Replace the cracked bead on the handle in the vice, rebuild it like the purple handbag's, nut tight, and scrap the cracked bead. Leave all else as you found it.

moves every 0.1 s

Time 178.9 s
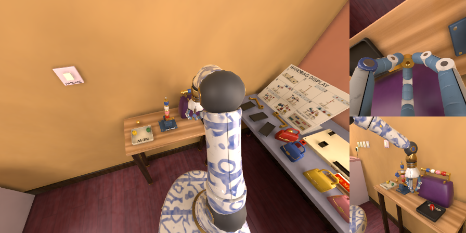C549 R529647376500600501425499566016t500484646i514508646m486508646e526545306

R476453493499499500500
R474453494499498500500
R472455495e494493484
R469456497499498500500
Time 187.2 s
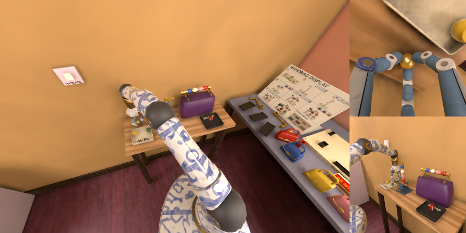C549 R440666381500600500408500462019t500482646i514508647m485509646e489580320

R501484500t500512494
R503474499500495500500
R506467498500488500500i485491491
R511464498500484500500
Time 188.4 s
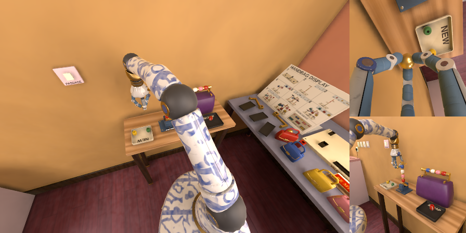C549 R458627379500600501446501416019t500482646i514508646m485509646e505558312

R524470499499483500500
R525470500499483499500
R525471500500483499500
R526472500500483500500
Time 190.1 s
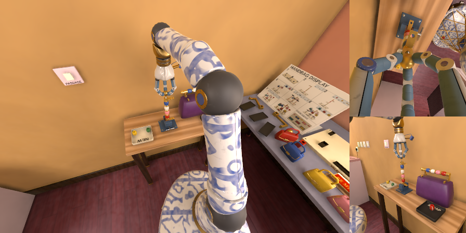C549 R489603378500600500511500401019t500482646i514508646m485509646e524544303

R500503499
R500503500
R500504500m515490491
R500504500
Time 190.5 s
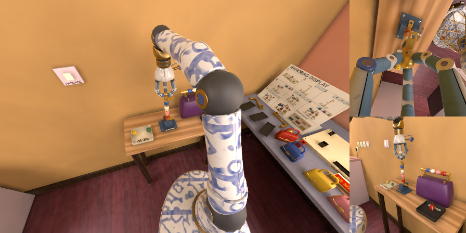C549 R489605377500600500511500401019t500482646i514508646m485508646e524544303

R500504500
R501505500
R501505500
R500504500
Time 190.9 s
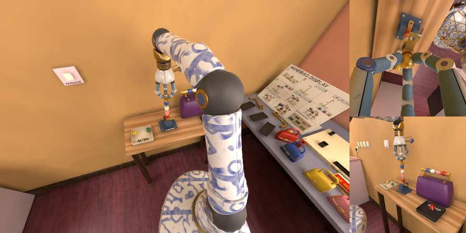C549 R489607377500600500511500401019t500482646i514508646m485508646e524544303

R500503500
R500499500
hold
hold
hold
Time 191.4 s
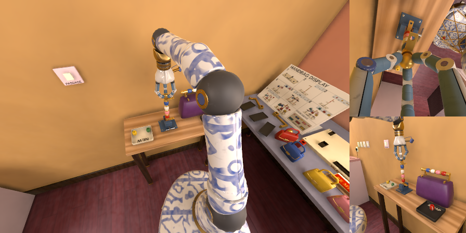C549 R489607377500600500511500401018t500482646i514508646m485508646e524544303

hold
hold
R500500500500522501500
R500500500500545501500t500513494
R500500500499552500500i483490490m516490490
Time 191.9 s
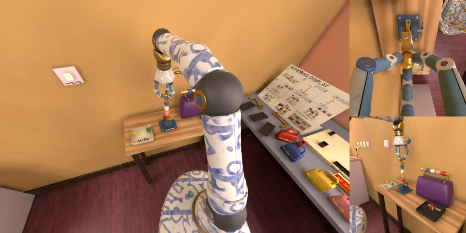C549 R489607377500600500467500406018t500482646i514508646m485508646e523544303

R500500500499552500500t500515493i481489489m518489489
R501500500500552501500
R501500500500552501500
R501500500499552500500
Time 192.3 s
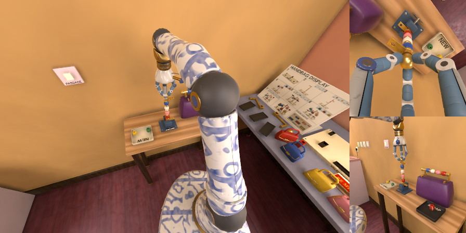C549 R489607377500600500410500457018t500482646i514508646m485508646e521544302

R500500500499552500500
R501500500500553500500
R501500500500552501500
R501500500500552501500
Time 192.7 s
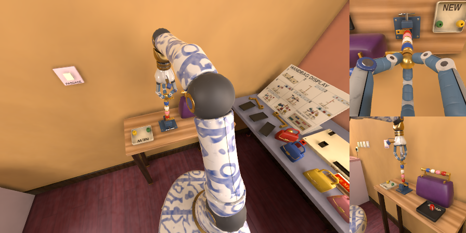C549 R489607378500600500406500535018t500483646i514508646m485509646e519544301

R501500500499552500500e491501497
R501500499499553500500
R501500499500553501500
R501500499500552501500
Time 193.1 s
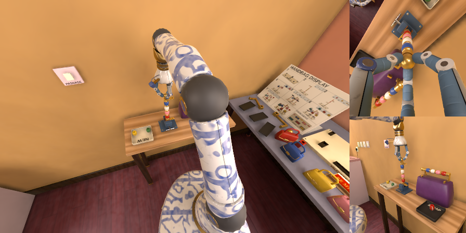C549 R489607378500600500461499592018t500483646i514509647m485509646e516544300

R501500499499552500500
R500500499499552500500
R500500499500552501500
R500500499500551501500
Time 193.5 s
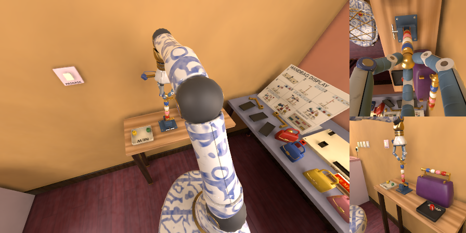C549 R489607378500600500539500592018t500483646i514508647m486509646e513545299

R500500499499552500500e490503497
R500500499499553500500
R500500499500553500500
R500500499500552501500
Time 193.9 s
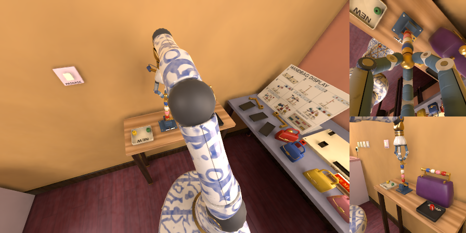C549 R489607378500600500594500535018t500483646i515508647m486509646e509546298

R500500499500552501500
R499500499499552500500i480489487m517488489
R499500499499552500500
R499500499500552501500
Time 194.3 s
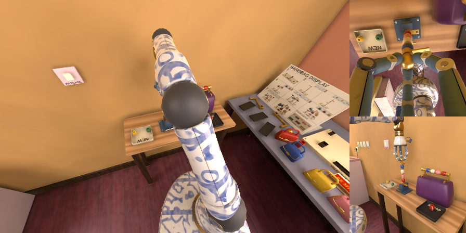C549 R489607378500600500590500457018t500482646i514508646m485509646e506547298

R499500499500552501500e489505497
R499500499499552500500
R499500499499548500500
R499500499500530500500
